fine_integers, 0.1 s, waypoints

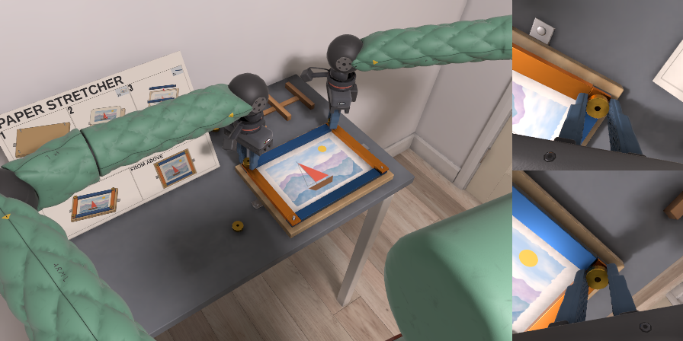R 733 -338 847, 0 1 -100, 88 -47 0, 23. L 704 -70 848, 0 0 -100, 93 38 0, 25. Base. Camera 70 242 1640, 57 -30 -76, -46 -89 1
73251,-33838,84675,-26889,-16158,-36,2324,70392,-6979,84807,-17527,-26043,-49,2454,0,0,0

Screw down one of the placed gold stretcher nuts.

73285,-33899,84734,-30746,-6196,-56,0,70367,-7113,84899,-25387,-18524,-44,0,-12,7,5
